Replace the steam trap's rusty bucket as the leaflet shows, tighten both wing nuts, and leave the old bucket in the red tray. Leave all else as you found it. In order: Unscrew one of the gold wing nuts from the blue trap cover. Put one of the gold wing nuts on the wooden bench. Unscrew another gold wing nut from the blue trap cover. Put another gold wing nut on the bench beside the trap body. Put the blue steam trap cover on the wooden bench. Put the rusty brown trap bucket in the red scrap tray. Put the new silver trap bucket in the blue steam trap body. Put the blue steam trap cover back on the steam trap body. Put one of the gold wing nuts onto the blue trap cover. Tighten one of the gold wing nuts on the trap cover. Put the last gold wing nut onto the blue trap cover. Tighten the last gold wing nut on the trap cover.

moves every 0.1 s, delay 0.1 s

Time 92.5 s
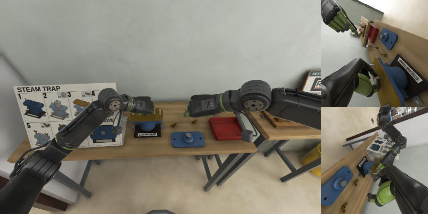C543 R535590335497582557400500495024t516520624i515574626m506543574r490540566l478539559e625550272 L485609355498582557400500496010t515472624i516437625m506456574r490460566l479461560e410597285 E498543

Lt500501500i500503500
Li500504500
hold
Lt500494499i500505498l500500499
Lt501484495i502514494m500500497r500500497l500500498
Lt502474491i504523489l500500497
Lt503474490i505525488m500500497r500500497l501500497
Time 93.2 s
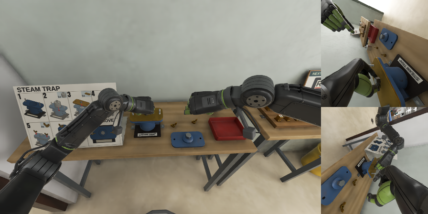C543 R535588335497582557400500495024t516520624i515574626m506543574r490540566l478539559e625549272 L485609355498582557400500496007t515470624i516441625m506456573r490460564l479461559e410597285 E498543

Lm500500497r500500497
Lm500500497r500500497l501499498
Lt502475491m500500497l501500498
Lm500500497r500500497l500500498
hold
Lm500500497r500499497l500500498
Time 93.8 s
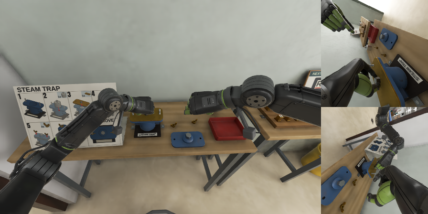C543 R535588335497582557400500495024t516520624i515574626m506543574r490540566l478539559e625549272 L485609355498582557400500496006t515469624i516442624m506456567r490460559l479461554e410597285 E498543

hold
Rt500505500i500495500 L499495499m500500497l500499498
L499488499
Ri500495500 L499482499m500499498r500499499
Rt499504500i499495500 L500479498
Rt500502499i500497499 L500478498r500499499l500499499
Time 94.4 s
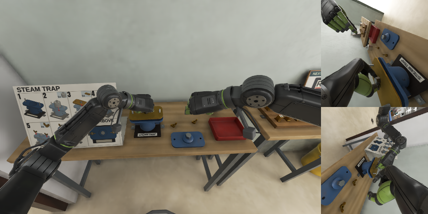C543 R535588335497582557400500495017t516524624i515569626m506543574r490540566l478539559e625549272 L485605355498582557400500496006t516470624i516442624m507455563r490459557l478460552e410595285 E498543

Rt500511498i501488497m500500499r500501499l501500499 L500479498
R500498499t500504499i501494499m500501500r500501500l501500500 L500479498
Rt501512497i502487497m500500498r500501498l501500498 L499480498i505524489r499498499
Rt499496501i499505501m500500501r500500501l500500501 L496477492
Ri499507502 L490476480
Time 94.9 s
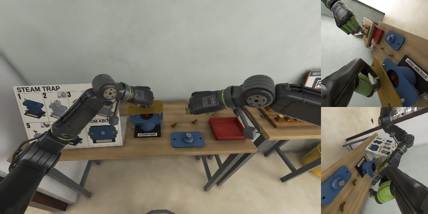C543 R535587335497582557400500495000t516535622i517556623m506544573r490541565l479539558e625549272 L485595354498582557400500496006t516470624i516442625m507455563r490457556l478459551e411591289 E498543

Rt499493502 L484476467
Ri499504501 L479481456
L472487453
L463491459e466499469
R493499502 L454494470
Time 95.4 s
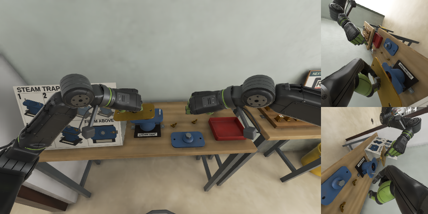C543 R535587335497582557400500495012t515528624i515565626m506543574r490540566l479539560e625549272 L474586335498582558400500496006t516469624i516441625m507455563r490457556l478459551e399588283 E498543

R482500507499499500500 L448497484
R469500511498498500500 L444498493
R459499515498497500500 L443499497
R454499518498496500500e464494540 L448499497
R453499518498496500500 L460498497
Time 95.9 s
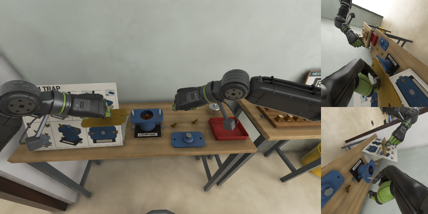C543 R520588341495583555400500491012t515528624i515565625m506543574r490540566l479539560e617549284 L446585329498582557400500496006t516469624i516442625m507455563r490457556l478459551e380583260 E498543

R454498518499497500500 L475497497
R454499517498497500500
R455500518498496500500 L500498499
R455500518499496500500
R460509515499497500500e458504519
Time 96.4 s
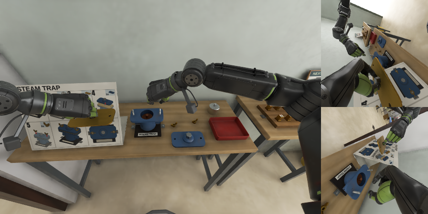C543 R495588351493586551401501484012t515528624i515566625m506543574r490540566l479539560e595547302 L437585329498582557400500496006t516469624i516442625m507455563r490457556l478459551e375579251 E498543

R472525510499498501500e471512512
R486534505500499501500
R497531502
R501520499
R502508498 L501497498
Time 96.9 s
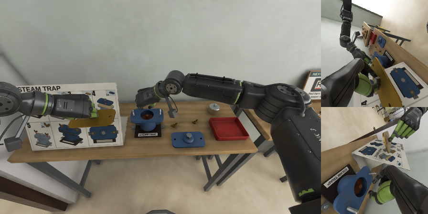C543 R484602356491587549402500482012t515528624i515566625m506543574r490540566l479539560e581554308 L438585328498582557400500496006t516469624i516442625m507455563r490457556l478459551e376579250 E498543

R501501498
Lt501474490
hold
hold
hold
R503499499 L503497499
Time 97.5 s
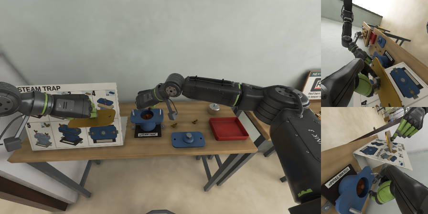C543 R484603355491586549402500482012t515528624i515566625m506543574r490540566l479539560e581555308 L437585328498582557400500496006t516469624i516442625m507455563r490457556l478459551e375579250 E498543

R503499499
L502498498
hold
hold
R502508498
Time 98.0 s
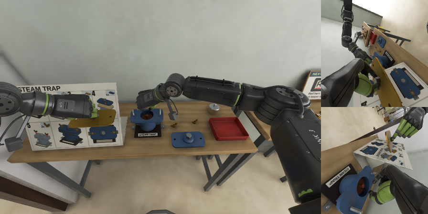C543 R484603355491586549402500482012t515528624i515566625m506543574r490540566l479539560e582555308 L438586328498582557400500496006t516469624i516442625m507455563r490457556l478459551e376579251 E498543

R502518497500499500500
R502520498
R501515499
R501512498500500500500
R501511498
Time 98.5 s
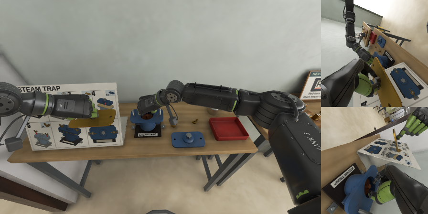C543 R484611355490587549402500481012t515528624i515566625m506543574r490540566l479539560e582560308 L438586328498582557400500496006t516469624i516442625m507455563r490457556l478459551e376579251 E498543

hold
R501501499
hold
hold
Rt500505500i500495500
hold
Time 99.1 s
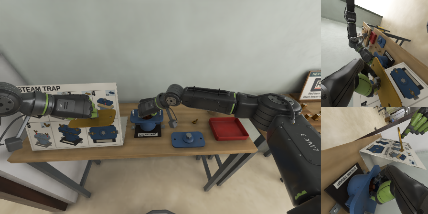C543 R484614355491587549402500481011t515528624i515565625m506543574r490540566l479539560e581561308 L438586328498582557400500496006t516469624i516442625m507455563r490457556l478459551e376579251 E498543

Ri501495500
Rt500504500i501494500
Rt500504500i501495500
Rt500502500i500499500
Rt501504499i501495498l500500499
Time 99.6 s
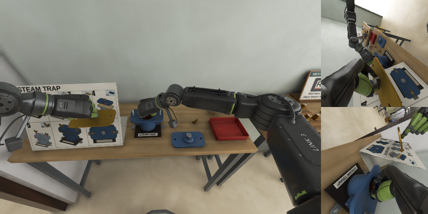C543 R484614355491587549402500481003t515533625i516559626m506543574r490540566l479539560e581561308 L438586329498582557400500496006t516469624i516442625m507455563r490457556l478459551e376579251 E498543

Rt501509497i501490496m500500497r500500497l500500497
Rt501512496i502486495l501500497
Rm500500497r500500497
Rt501513496m500500497r500500497l501501498 Lt500474490
Rm500500497l501500498
Rm500500497r500500497l500500498
R501496499m500500497r500500497l500500498
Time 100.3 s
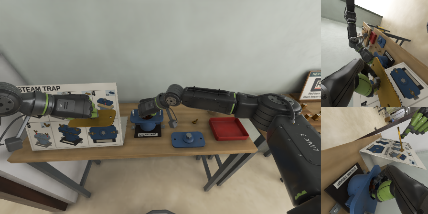C543 R484614355491587549402500481002t515534624i516558625m507544569r490540561l479540555e581561308 L438586328498582557400500496006t515469624i516441625m507455563r490457556l478459551e376579251 E498543

R501486499e500490501
R501475499m500500497r500501497l500501498
R501468499
R501467498m500500497l500501498
R501465498
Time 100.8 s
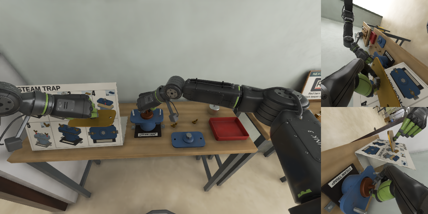C543 R485604355491587549402500481002t515534624i516558625m507544565r490541557l479541552e582556308 L438585328498582557400500496006t514469624i516441625m507455563r490457556l478459551e376579251 E498543

R502463499m500501498r499501499l500501499
R507458499500501500500e504479498
R515455498500502500500e508475496
R532468497500504500500r500502499
R548487497500506500500
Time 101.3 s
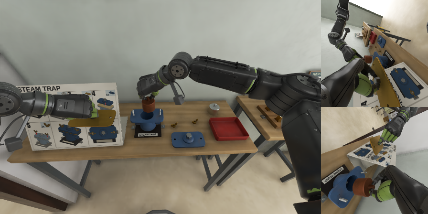C543 R489583355492586549401500483002t515534624i516558625m507545563r490542556l478542551e585546307 L438586328498582557400500496006t514469624i516441625m507455563r490457556l478459551e376579250 E498543

R557498497500507500500
R557500497500507500500e541503476
R556501497499507500500e538501474
R556501497499507500500
R556500496500507500500
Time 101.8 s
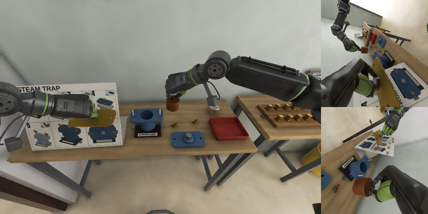C543 R518583354498587550400500496002t515534624i516558625m507545563r490543556l478542551e606546295 L438585328498582557400500496006t514469624i516441625m507455563r490457556l478459551e375579251 E498543

R555501496500507500500
R556501497500508500500 Lt503474490
R555500497500507499500e525503468
R555500497500507499500e521501469
R555500497500507500500e520502467
